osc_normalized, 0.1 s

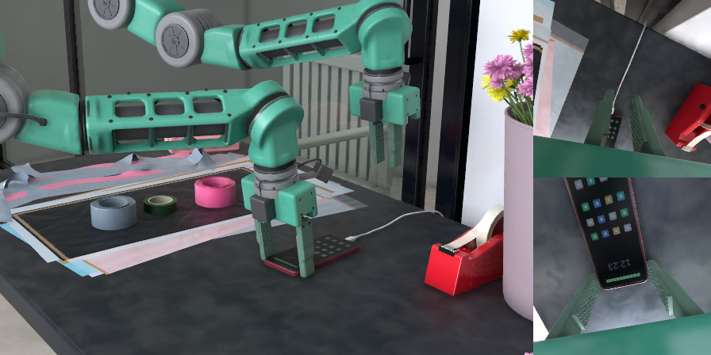R 284 -139 9, 11 13 -98, 75 -67 0, 73. L 445 35 118, 10 10 -99, 74 -67 1, 24. Base. Camera 319 -1252 502, -6 95 -30, 100 6 0

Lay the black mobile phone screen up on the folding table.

[0.000, 0.000, 0.000, -0.001, 0.004, 0.000, -0.63, 0.000, 0.000, 0.000, 0.000, 0.000, 0.000, 0.53, 0.000, 0.000, 0.000]
